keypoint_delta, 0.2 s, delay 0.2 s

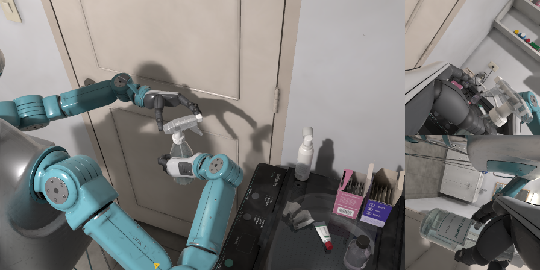R -104 867 760, -7 54 84, -100 0 -8, 55, tips 14 11 124, 21 80 125, 4 81 125. L -104 781 826, 37 13 -92, -93 0 -38, 93, tips 15 7 124, 21 -101 126, 4 -101 125. Camera 1090, -4 71 70, 100 5 0

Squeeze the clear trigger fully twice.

R497499507484500498514500501t503543487i499471493m500483496 L503498488496502498505501501t500499500i500500500m500500500
